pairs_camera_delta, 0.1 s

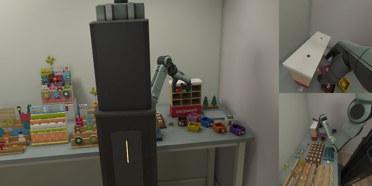R 271 -20 1765, 1 80 60, 99 -8 8, 43, tips 19 13 149, 19 99 150, 8 53 89, -13 48 80. Base. Camera 781, -5 -94 -33

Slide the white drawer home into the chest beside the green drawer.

position x=+0 y=+1 z=-4 grip=-1 thumb thumb_x=+0 thumb_y=+0 thumb_z=+0 index index_x=+0 index_y=+0 index_z=+0 middle middle_x=+0 middle_y=+0 middle_z=+0 ring ring_x=+0 ring_y=+0 ring_z=+0 | base forward=+0 left=+0 turn_left=+0.0
